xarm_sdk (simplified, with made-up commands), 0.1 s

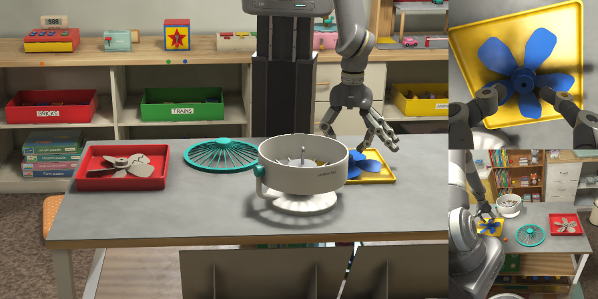R 553 297 73, 0 0 -100, -6 100 0, 47, tips 0 -36 176, 30 125 157, 0 34 179, -30 123 159. Base. Camera 2265 425 747, -89 -25 -38, -27 96 -1
arm.set_servo_cartesian([552.7, 297.3, 73.3, -179.8, -0.1, -176.6])
arm.set_gripper_position(263)
arm.move_thumb(0.0, -36.2, 176.2)
arm.move_index(30.3, 124.6, 156.8)
arm.move_middle(0.0, 34.3, 178.6)
arm.move_ring(-30.3, 122.5, 159.0)
base.move(0.0, 0.0, 0.0)

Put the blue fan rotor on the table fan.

arm.set_servo_cartesian([551.8, 297.7, 53.2, -179.9, 0.1, -176.6])
arm.set_gripper_position(265)
arm.move_thumb(0.0, -35.8, 176.2)
arm.move_index(30.3, 124.6, 156.7)
arm.move_middle(0.0, 34.3, 178.5)
arm.move_ring(-30.3, 126.5, 155.8)
